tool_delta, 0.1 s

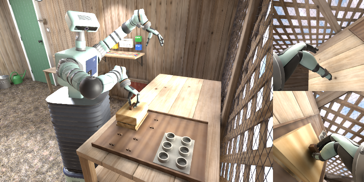R -29 446 764, -10 94 -33, 93 -3 -38, 12, tips 12 25 104, 18 50 105, 3 49 106. L 115 163 1076, 0 100 0, -99 0 14, 81, tips 13 10 103, 18 -89 104, 3 -90 105. Base. Camera 550, -1 42 91, 100 2 0

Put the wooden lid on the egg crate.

R501500503500500500488t500507498i500496499m500496498 L500500500 B500500500
